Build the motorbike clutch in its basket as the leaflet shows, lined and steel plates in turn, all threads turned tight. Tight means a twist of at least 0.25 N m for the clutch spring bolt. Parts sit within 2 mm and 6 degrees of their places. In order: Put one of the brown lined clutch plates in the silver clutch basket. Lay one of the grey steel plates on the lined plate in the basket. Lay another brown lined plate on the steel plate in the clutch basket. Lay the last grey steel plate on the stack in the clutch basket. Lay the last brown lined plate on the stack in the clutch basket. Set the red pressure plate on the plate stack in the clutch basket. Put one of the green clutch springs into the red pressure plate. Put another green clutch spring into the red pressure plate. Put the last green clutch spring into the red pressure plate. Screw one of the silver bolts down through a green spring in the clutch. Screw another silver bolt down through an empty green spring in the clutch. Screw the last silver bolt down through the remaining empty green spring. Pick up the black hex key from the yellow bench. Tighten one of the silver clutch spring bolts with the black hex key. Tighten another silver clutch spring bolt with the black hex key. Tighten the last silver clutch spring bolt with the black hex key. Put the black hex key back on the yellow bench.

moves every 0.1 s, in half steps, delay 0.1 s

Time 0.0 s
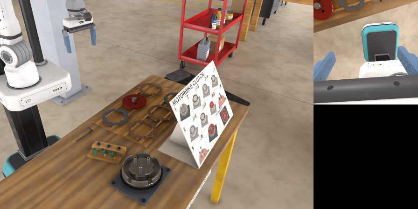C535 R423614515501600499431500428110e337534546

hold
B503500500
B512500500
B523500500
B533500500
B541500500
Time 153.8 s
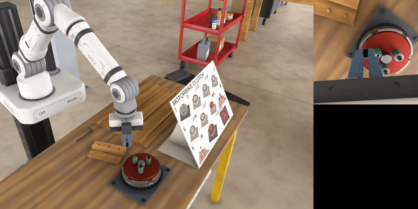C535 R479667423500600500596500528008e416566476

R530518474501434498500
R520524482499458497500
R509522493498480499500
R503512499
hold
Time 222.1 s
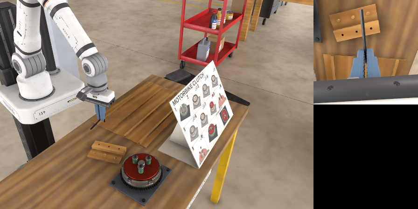C535 R445661460499600500410499543004e387540502

R419546592511524515500
R429570579512522518500
R448594559510516517500
R465604538510510517500
R481590520511504515500
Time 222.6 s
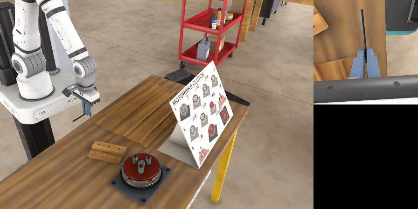C535 R427678480487599510421484559004e395544500

R492564508510502513500
R497532501506500507500
hold
hold
hold
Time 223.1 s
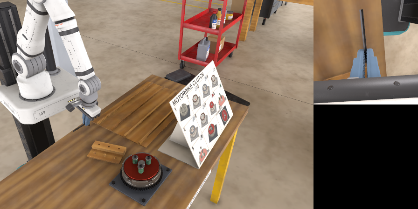C535 R425690482479597516423474558004e404549494

R500500500
hold
R498504499500500500508
R493510495500498500500
R492512492500496500500
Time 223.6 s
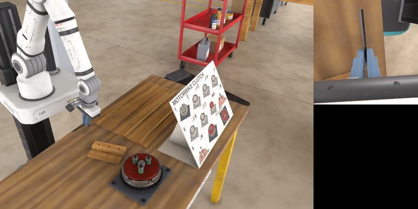C535 R425691482479597515423474558004e405550493

R495508496500498500508
R502504496
R507504494
R510506491498500499500
R513508490496500494500
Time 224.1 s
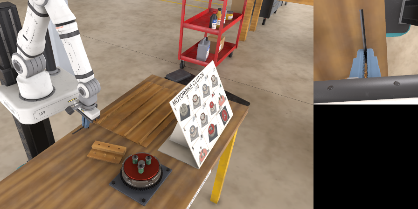C535 R425693480479597515422474557005e406551492

R515512491493500491508
R513514490490500487500
R512518492489500485508
R509518495487500484500
R506518496487500484500
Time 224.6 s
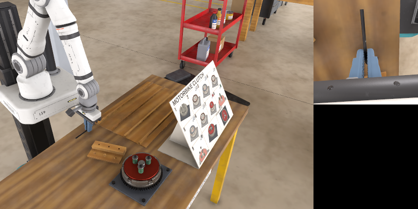C535 R429697478490599507420488559005e407551492

R503514497489500485500
R501512498492500488500
R501510498495500491500
hold
hold
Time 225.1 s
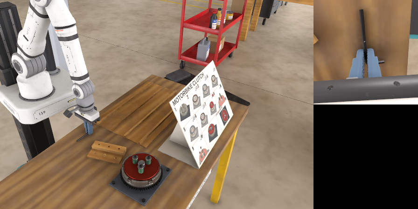C535 R429700477499600500419499559006e407552492

R500500500498500499500
hold
hold
hold
R500500500500500500511
hold
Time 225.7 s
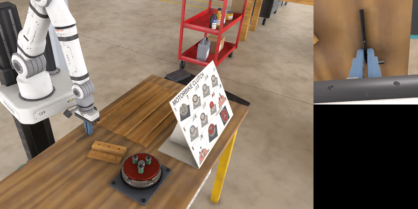C535 R429700477500600500419500559006e407552492

hold
hold
R500488500
R500468500
R499444502500500500540
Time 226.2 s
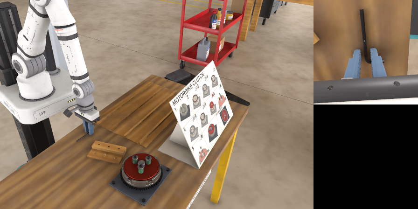C535 R429697477500600500419500559017e405550493

R499424502500500500540
R495414502502500501535
R488414508
R479418515
R469422522
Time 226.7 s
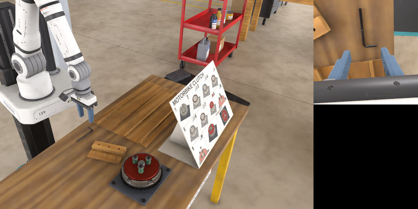C535 R427676479500600500420500559060e384539506

R467436521
R473454519
R484472513
R493488506
hold
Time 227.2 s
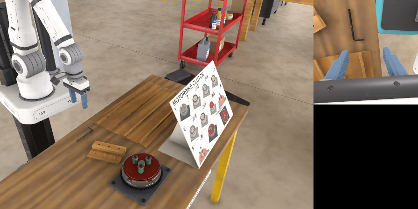C535 R421665483500600500420500559060e370535515

hold
hold
hold
hold
hold
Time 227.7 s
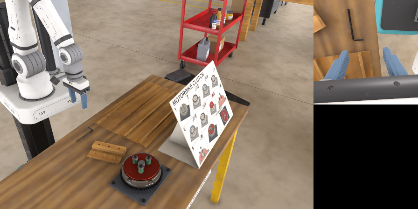C535 R421665483499600500420499559060e370535515

hold
hold
hold
hold
hold
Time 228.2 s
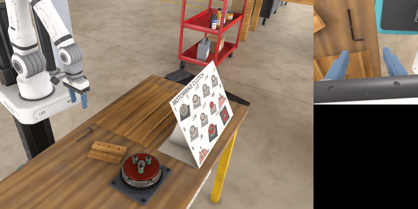C535 R421665483499600500420499559060e370535515

done
